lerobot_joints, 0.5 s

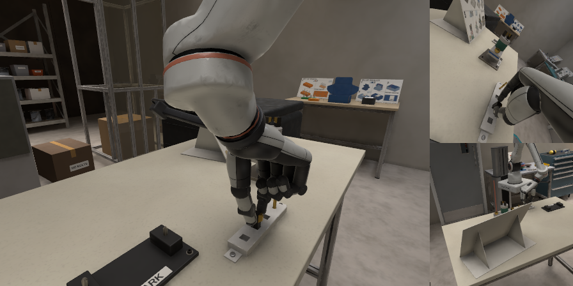R joints 16 23 116 -70 67 111, 483 -280 52, -3 -7 -100, -33 -94 8, 5, tips 21 47 176, 22 85 178, 9 62 105, -14 57 94, -30 56 84. Torso joints 538. Base. Camera 417 90 296, 36 -88 -30, -93 -38 0
{"j1.pos": 15.9, "j2.pos": 23.0, "j3.pos": 116.4, "j4.pos": -70.2, "j5.pos": 67.0, "j6.pos": 110.7, "grip.pos": 4, "thumb_x.pos": 21.5, "thumb_y.pos": 47.4, "thumb_z.pos": 176.5, "index_x.pos": 22.3, "index_y.pos": 85.4, "index_z.pos": 178.2, "middle_x.pos": 8.9, "middle_y.pos": 61.5, "middle_z.pos": 105.3, "ring_x.pos": -13.9, "ring_y.pos": 56.7, "ring_z.pos": 93.9, "little_x.pos": -30.5, "little_y.pos": 55.5, "little_z.pos": 84.4, "t1.pos": 538.0, "forward.pos": 0.0, "left.pos": 0.0, "turn_left.pos": 0.0}

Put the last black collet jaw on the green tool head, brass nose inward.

{"j1.pos": 15.9, "j2.pos": 23.7, "j3.pos": 116.5, "j4.pos": -70.4, "j5.pos": 66.3, "j6.pos": 111.8, "grip.pos": 0, "thumb_x.pos": 21.5, "thumb_y.pos": 50.9, "thumb_z.pos": 176.5, "index_x.pos": 22.8, "index_y.pos": 81.4, "index_z.pos": 178.2, "middle_x.pos": 8.8, "middle_y.pos": 61.4, "middle_z.pos": 105.3, "ring_x.pos": -13.9, "ring_y.pos": 56.5, "ring_z.pos": 93.3, "little_x.pos": -30.4, "little_y.pos": 55.6, "little_z.pos": 84.5, "t1.pos": 538.0, "forward.pos": 0.1, "left.pos": -0.1, "turn_left.pos": 0.0}
